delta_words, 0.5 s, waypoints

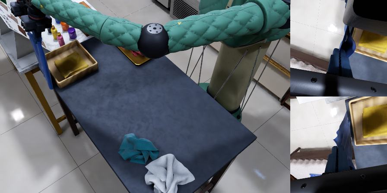R -530 809 963, -16 95 -25, 77 28 57, 2. L -473 808 886, -29 95 -9, 75 28 60, 2. Base. Camera 1104, 0 81 58, 100 0 0

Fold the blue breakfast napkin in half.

R right 42 down 37 away 31 tipaway 2 tipright 3 open 3 L right 42 down 38 away 33 tipaway 2 tipright 3 open 4 B500500500
